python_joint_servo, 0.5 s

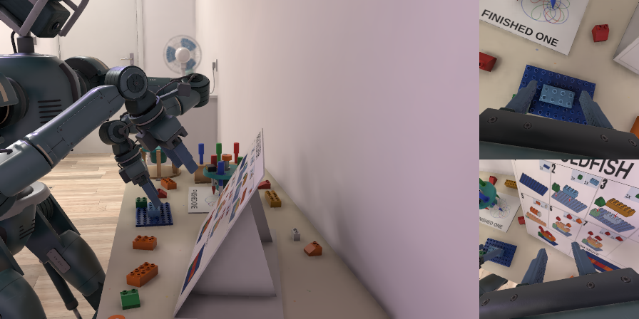R joints 63 44 -43 114 -103 87 6, 484 -129 224, 36 46 -81, 79 -61 0, 44. L joints 90 22 -115 140 56 -99 -29, 300 124 53, 42 24 -88, 49 -87 0, 76. Torso joints 316. Base. Camera 831 -1033 473, -24 94 -24, 97 25 2
right.servo_j([1.093, 0.772, -0.752, 1.991, -1.791, 1.510, 0.106])
right.gripper.move(0.044)
left.servo_j([1.578, 0.388, -2.015, 2.449, 0.984, -1.730, -0.507])
left.gripper.move(0.076)
torso.move(0.316)
base.move(0.000, 0.000, 0.000)

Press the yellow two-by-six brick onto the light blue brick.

right.servo_j([1.094, 0.771, -0.752, 1.991, -1.791, 1.511, 0.107])
left.servo_j([1.789, 0.451, -1.920, 2.213, 1.258, -1.742, -0.586])
left.gripper.move(0.047)
